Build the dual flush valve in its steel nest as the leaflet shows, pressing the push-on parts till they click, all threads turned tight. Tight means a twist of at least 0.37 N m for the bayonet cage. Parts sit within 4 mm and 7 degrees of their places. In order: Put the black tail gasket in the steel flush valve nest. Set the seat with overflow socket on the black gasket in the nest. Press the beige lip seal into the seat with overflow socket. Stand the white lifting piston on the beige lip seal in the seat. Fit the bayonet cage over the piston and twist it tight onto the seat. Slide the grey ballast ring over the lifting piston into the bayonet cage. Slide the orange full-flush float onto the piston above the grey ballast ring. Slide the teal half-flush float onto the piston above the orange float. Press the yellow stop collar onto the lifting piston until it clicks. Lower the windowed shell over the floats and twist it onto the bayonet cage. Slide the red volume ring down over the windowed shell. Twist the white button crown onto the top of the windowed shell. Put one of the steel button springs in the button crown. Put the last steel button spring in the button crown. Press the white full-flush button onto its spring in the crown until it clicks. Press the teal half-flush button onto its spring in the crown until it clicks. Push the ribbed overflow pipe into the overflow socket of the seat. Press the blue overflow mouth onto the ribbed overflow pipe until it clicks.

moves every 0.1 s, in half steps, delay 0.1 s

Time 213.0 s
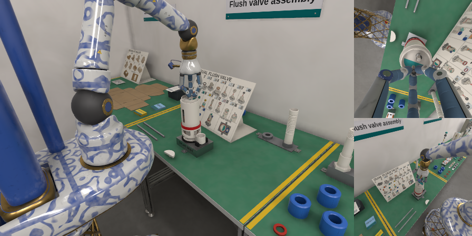C527 R508581465500600500587500549009t500489646i511507646m489507646e450481423

R500504500
R500504500
hold
hold
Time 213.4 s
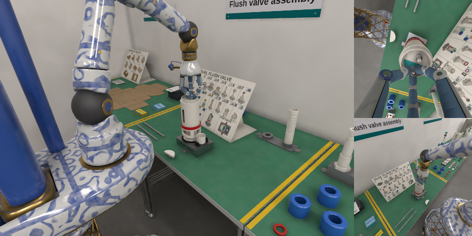C527 R508582465500600500587500549009t500489646i511507646m488507646e451481424

hold
Rt500504498i494497497m505498498
Rt500499500i499500500m501500500
Ri501500500m499500500
Rt500498500i501501500m499501500
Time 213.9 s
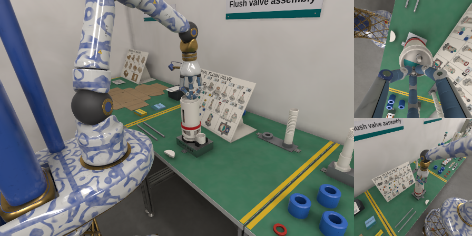C527 R508582465500600500587500549011t500488646i512507647m488507647e451481424

Rt500498500i502501500m498501500
Rt500498500m498502500
Rt500498500
Rt500497500m499500500
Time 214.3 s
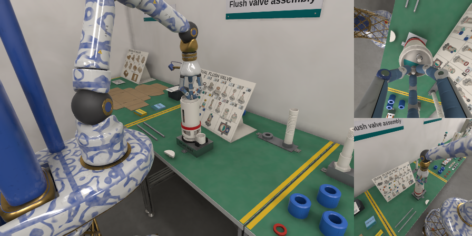C527 R508582465500600500587500549015t500486647i514508647m486508647e451481424

hold
hold
Rt500499500
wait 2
R500496500t500495500i505503500m496503500
R500492500t500489500i510506500m491506500
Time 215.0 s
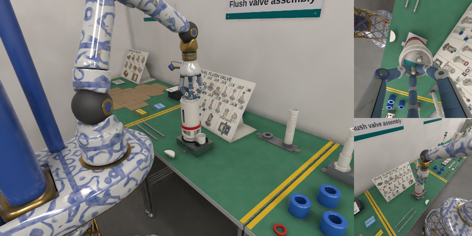C527 R508582465500600500587500549018t500483647i514508647m485508647e451481424

R500482500t500484500i514508500m486508500
R496470498t500482500i516509500m484509500
R482456496t500482500i517509500m483510500
R461450488500498500500t500486500i514508500m486508500
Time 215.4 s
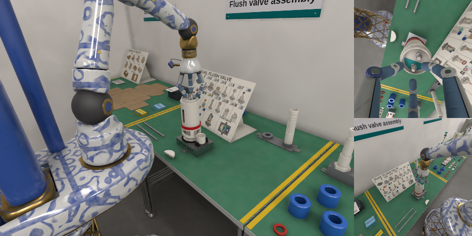C527 R508578465500600500587500549047t500467647i527516647m473515647e450480422

R430474471500494500500
R406510455499490502500t500496500
R408550447499488502500
R423578447499486502500
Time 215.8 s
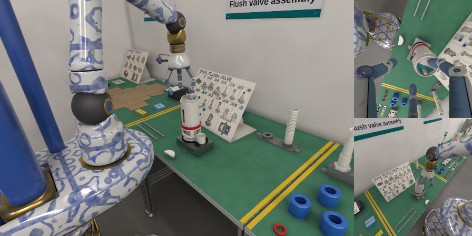C527 R495574459501600501585499552076t500454647i540523647m460523647e443475408

R438598453499484502500
R452608457499484502500
R465616463500484500500
R473618469500486500500e520524587
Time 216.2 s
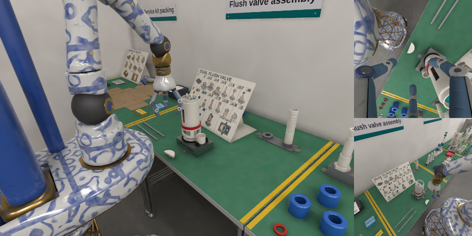C527 R481594449500600500579500562078t500453647i541523647m459523647e442475407

R481622475500486500500e539538603
R487620481500488500500
R493604488500492500500
R495582493500494500500
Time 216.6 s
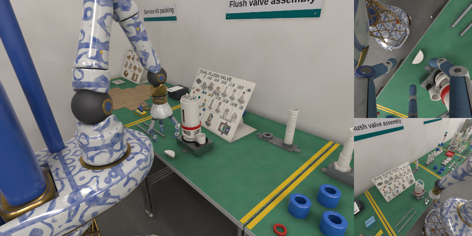C527 R476620444500600500572500569078t500453647i541523647m459523647e451483427

R496554498
R500534500
R500518500
R500508500
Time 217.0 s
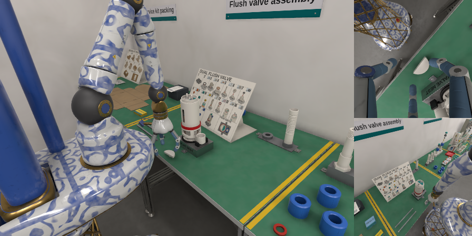C527 R476633444500600499570500571078t500453647i541523647m459523647e463491435

R499502502
hold
hold
hold
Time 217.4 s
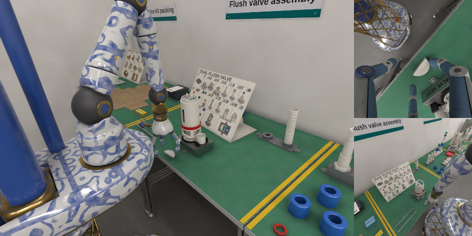C527 R476634444500600500570500571078t500453647i541523647m459523647e465492435

R499506502502502501500
R497514505502504501500
R500522504499504502500
R500528504
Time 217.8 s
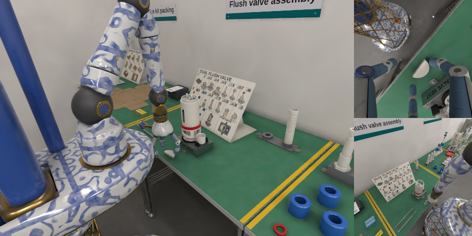C527 R476636444500600500572500570078t500453647i541523647m459523647e467493436

R499528502500502500500
R498522499
R501514498
R500508500
